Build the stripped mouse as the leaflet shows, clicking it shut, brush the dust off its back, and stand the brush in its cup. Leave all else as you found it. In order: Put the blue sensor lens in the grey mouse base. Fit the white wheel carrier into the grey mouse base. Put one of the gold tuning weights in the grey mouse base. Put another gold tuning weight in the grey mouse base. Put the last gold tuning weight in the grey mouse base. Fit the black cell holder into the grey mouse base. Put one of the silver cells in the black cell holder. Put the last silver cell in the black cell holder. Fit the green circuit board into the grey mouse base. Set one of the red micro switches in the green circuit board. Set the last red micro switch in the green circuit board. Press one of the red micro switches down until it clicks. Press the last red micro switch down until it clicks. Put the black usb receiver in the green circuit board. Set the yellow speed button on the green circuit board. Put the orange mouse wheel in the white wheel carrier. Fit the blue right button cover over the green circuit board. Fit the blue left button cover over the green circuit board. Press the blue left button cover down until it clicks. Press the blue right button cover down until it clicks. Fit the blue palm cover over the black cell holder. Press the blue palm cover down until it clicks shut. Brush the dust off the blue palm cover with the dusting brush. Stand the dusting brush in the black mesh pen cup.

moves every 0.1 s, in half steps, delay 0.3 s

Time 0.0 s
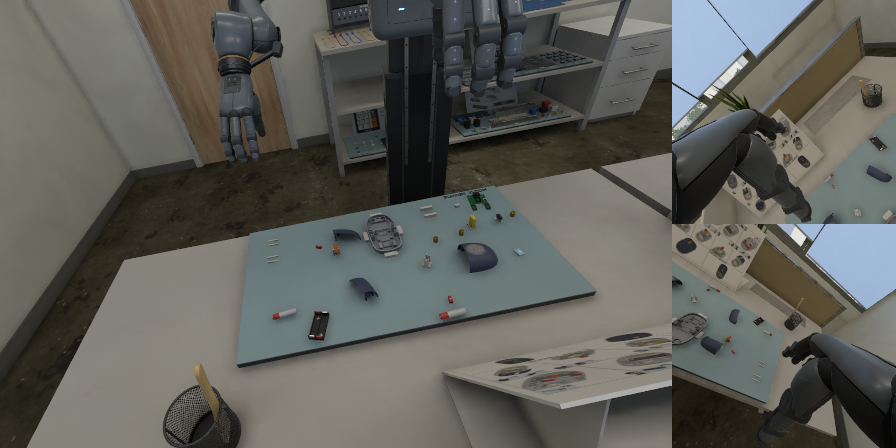C539 R443573413500600500496500400096t517487622i529606624m506607625r482607621e434510525 L525528346500600499504501600096t517513622i529394623m506393625r482393621e607465407

hold
R500504500 L500506500
R500518500e500518500 L500518500e500518500
R500536500e500536500 L500536500e500536500
R500550500e500546500 L500548500e500546500
R500552500e500546500 L500550500e500546500
R500548500e500546500 L500550500e500546500
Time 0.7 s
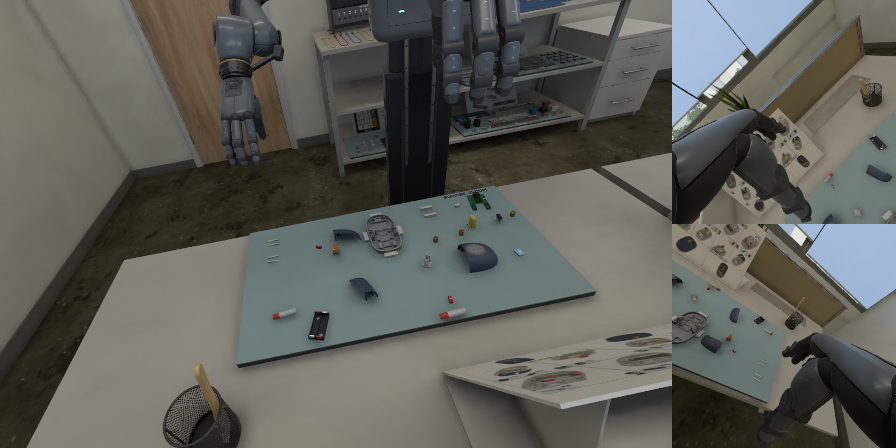C539 R443576413500600500496500400096t517487622i529606623m506607625r482607621e434511525 L525531346500600499504501600096t517513622i529394623m506393625r482393621e607467407

R500544500e500546500 L501544501e500546500
R500534500e501542501 L501534501e501542501
R500520500e501530501 L500520500e501528501
hold
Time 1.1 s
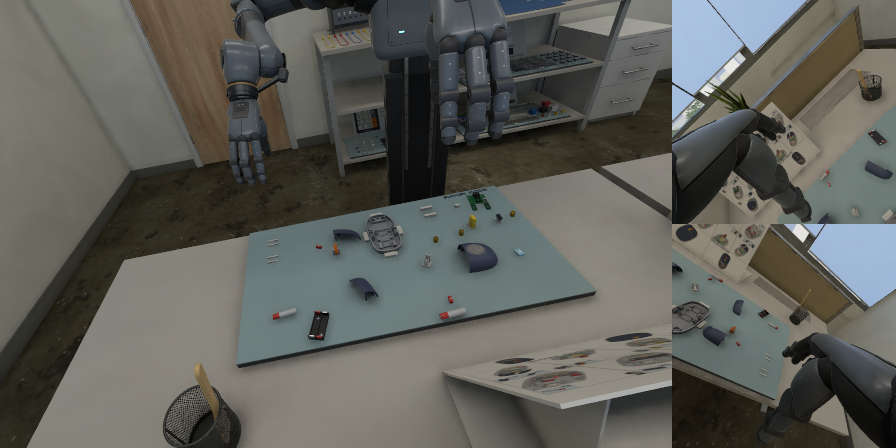C539 R443587413500600500496500400096t517487622i529606624m506607625r482607621e434521525 L525542346500600499504501600096t517513622i529394623m506393625r482393621e607477406

hold
hold
hold
hold
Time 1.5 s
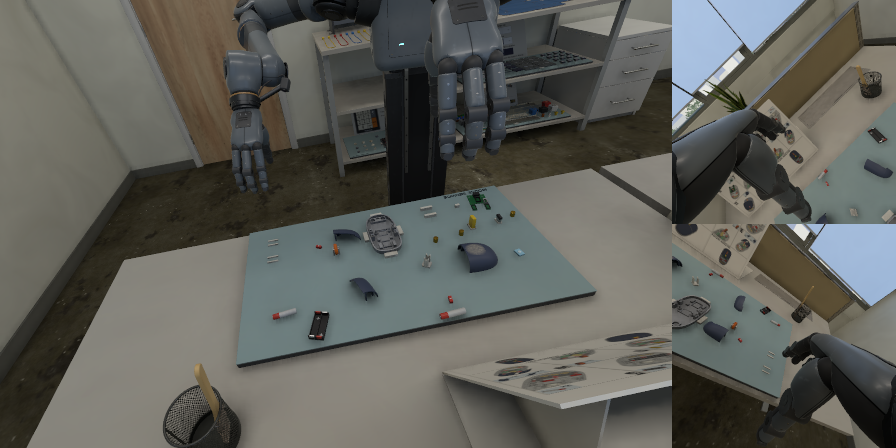C539 R442590412500600500496500400096t517487622i529606623m506607625r482607621e435527525 L525545346500600499504501600096t517513622i529394623m506393625r482393621e607483407

L499502501501500501500
L496506507504500504500
L487512516509502511500
L476518527514502520500e513514496
L466524537521500530500e517518494
